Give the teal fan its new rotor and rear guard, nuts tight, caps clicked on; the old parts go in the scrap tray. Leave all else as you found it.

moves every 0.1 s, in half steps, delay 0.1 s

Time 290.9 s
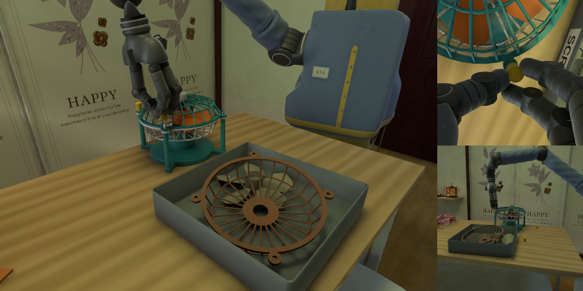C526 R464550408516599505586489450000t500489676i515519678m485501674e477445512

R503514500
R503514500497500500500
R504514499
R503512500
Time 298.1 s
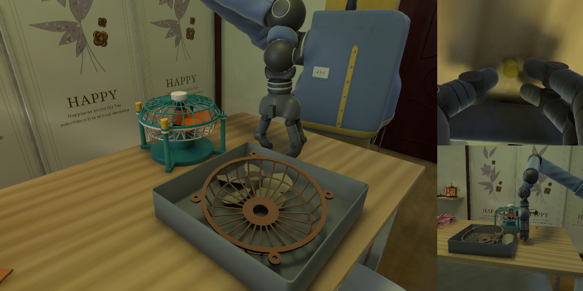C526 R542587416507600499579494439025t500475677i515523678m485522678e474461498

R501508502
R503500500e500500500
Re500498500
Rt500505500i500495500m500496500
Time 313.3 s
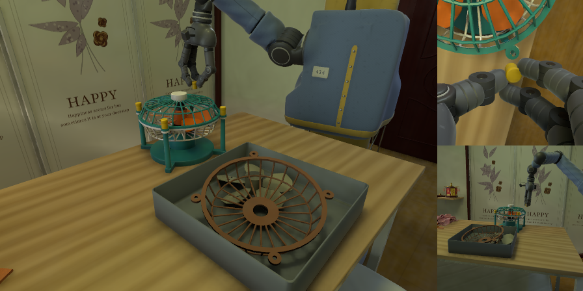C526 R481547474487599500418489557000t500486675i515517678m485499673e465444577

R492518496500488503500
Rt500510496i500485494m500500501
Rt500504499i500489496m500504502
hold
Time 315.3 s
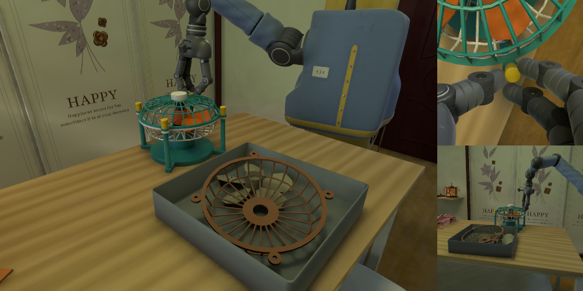C526 R478555473490599499414492550002t500485676i515516678m485502675e461450577

hold
Rt500508497i500488495m500499499
Rt500510496i500486495m500497499
Rt500508497i500489496
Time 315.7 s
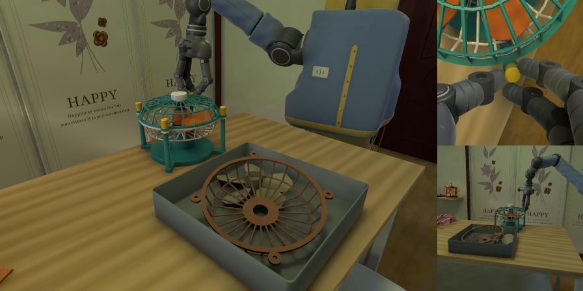C526 R479555473490599499414492550001t500485676i515516678m485502675e461450577

Rt500502499i500496499m500499500
Rt500499500i500501500m500502501
Rt500497500i500502500m500504501
Rt500496500i500503500m500506501
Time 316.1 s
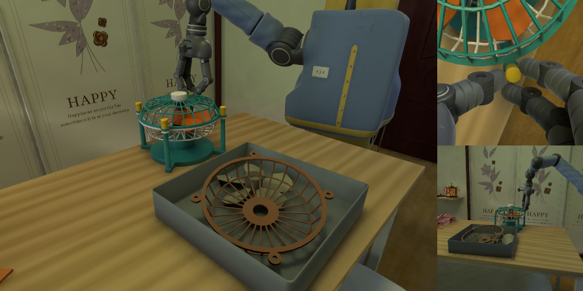C526 R479555473490599499414492550003t500484676i515518679m485501675e461450577

Rt500495500i500504499m500506500
Rt500493500i500506499m500516501
Ri500503500m500516502
Rm500513502
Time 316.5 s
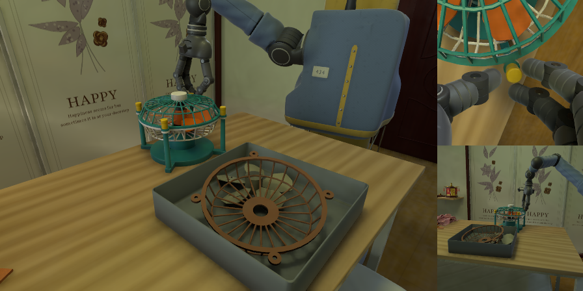C526 R479555473490599499414492550017t500478676i515523678m485512676e461450577

Rm500507501
R503494500
R502482499
R498470501502500499500
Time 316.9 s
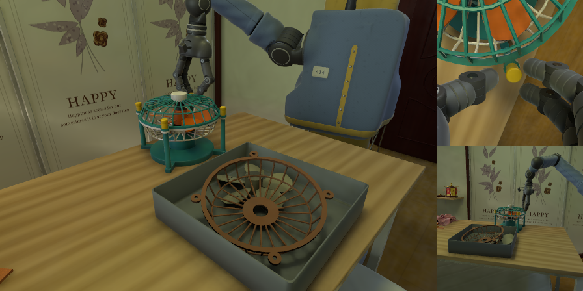C526 R479555473490599499414492550024t500476676i515523678m485522678e461450577

R491464505504500499500
R478468508506500498500e510490502
R471478508507500497500
R469488509509500495500
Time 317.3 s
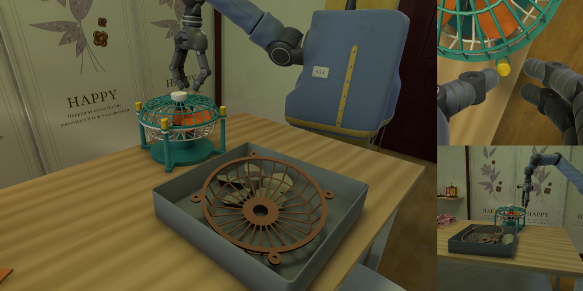C526 R475549474491600501414492550025t500476676i515523678m485522678e463447578

R482500507
R496508501
R506516501
R506522501500500503500
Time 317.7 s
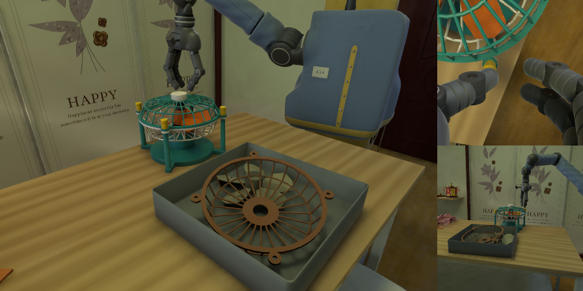C526 R472550475493600505414492550025t500476676i515523678m485522678e462448577

R506526501
R503530500
R500528503t500496503
Rt500493505
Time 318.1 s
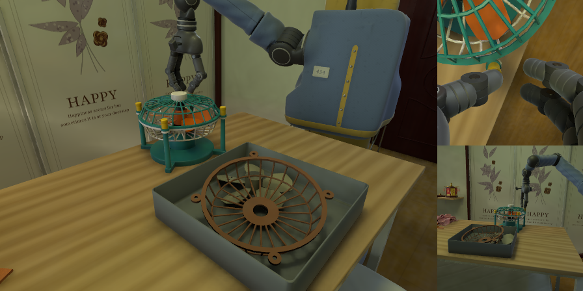C526 R473552474493600504413492550019t500481673i515523678m485522678e461449577

Rt500492506
Rt500490506
R498522504t500489506
R498502504t500488506e506492495
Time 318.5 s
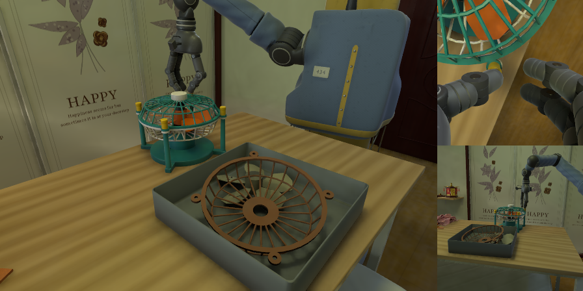C526 R473552474494600503413493550020t500481674i515523678m485522678e461450577

R497474505t500483506i500504500m500505501e516480500
R500440510t500474504i500512500m500513501e522472511
R505410519t500475499i500520500m500521500e530460525
R508400535t500479497i500526500m500526500e544448542
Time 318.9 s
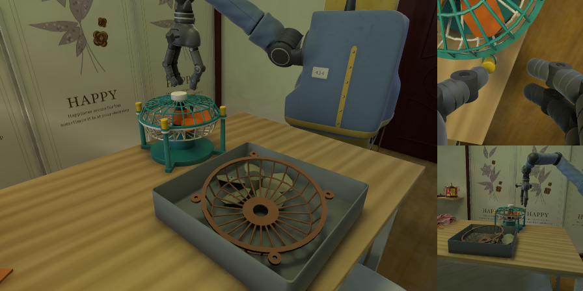C526 R471544476493600504414492550048t500460680i515530678m485530678e463447579

R505408545t500482497i500527500m500527500e554444551
R503428542e550452547
R501448530e538464531
R501472514i500504499e520482515
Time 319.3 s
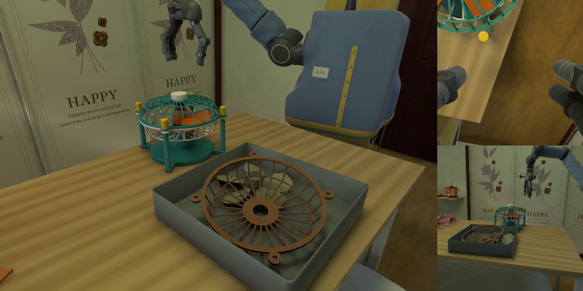C526 R472527484492600504414492550097t500439677i515558679m485558679e474436588

Re505496503
hold
hold
R504498502
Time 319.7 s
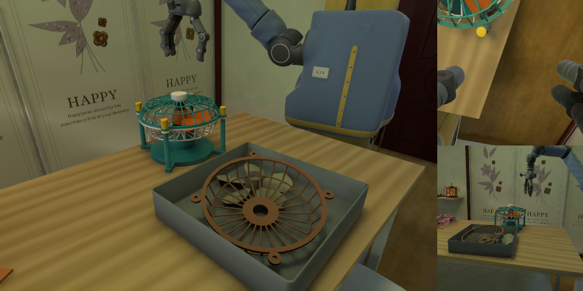C526 R472525485493600505414491550100t500438677i515560678m485560679e477433590

hold
hold
R504498502
hold
hold
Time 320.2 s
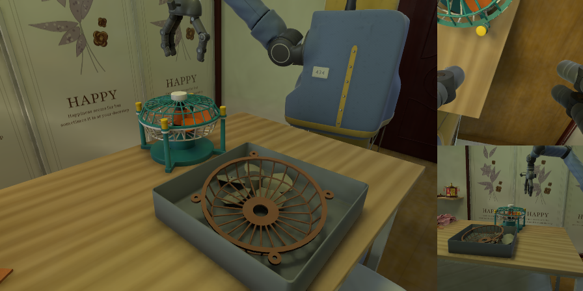C526 R472525485493600505414491550100t500438677i515561678m485560679e477433590

R503498500
hold
hold
hold
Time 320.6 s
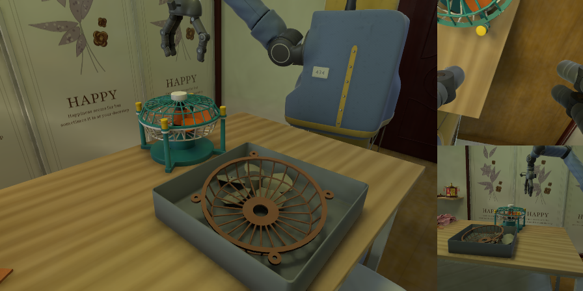C526 R472526485493600505414491550100t500438677i515561678m485560679e477433590

hold
hold
hold
hold
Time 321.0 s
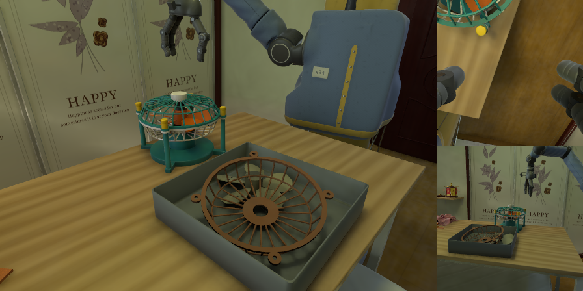C526 R472526485493600505414491550100t500438677i515561678m485560679e477433590

done
